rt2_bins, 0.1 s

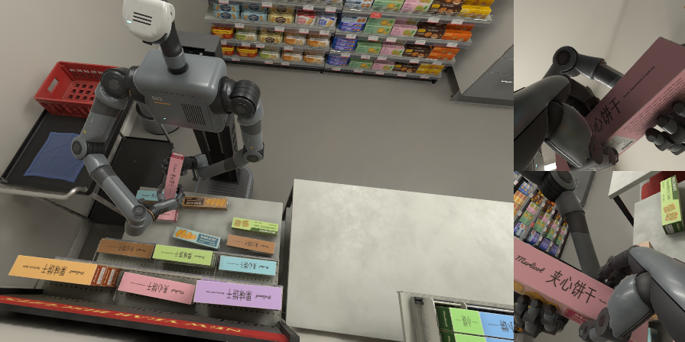R 310 -71 240, -90 -30 -32, -17 91 -39, 55, tips 17 10 124, 27 82 125, 6 82 125, -16 81 121. L 248 -69 270, 65 30 70, -10 95 -31, 45, tips 17 -14 124, 26 -76 125, 6 -76 125, -15 -76 121. Base. Camera 662 366 1254, -44 -7 -89, -18 98 1

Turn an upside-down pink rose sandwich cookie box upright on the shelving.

0 128 128 128 128 128 128 152 128 131 128 128 126 128 128 129 128 127 131 128 128 128 128 128 128 128 174 128 128 128 128 128 128 128 128 128 128 128 128 128 128 128
